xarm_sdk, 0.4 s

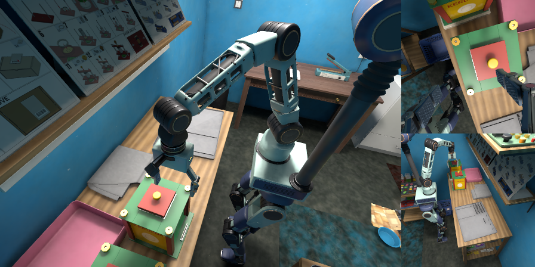R 353 353 358, -1 1 -100, 100 -4 -1, 109. Base. Camera 210 686 928, 16 -71 -68, -96 -28 7
arm.set_servo_cartesian([353.2, 352.6, 357.9, -179.6, -0.8, 87.7])
arm.set_gripper_position(674)
base.move(0.0, 0.0, 0.0)

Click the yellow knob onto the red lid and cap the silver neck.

finish()
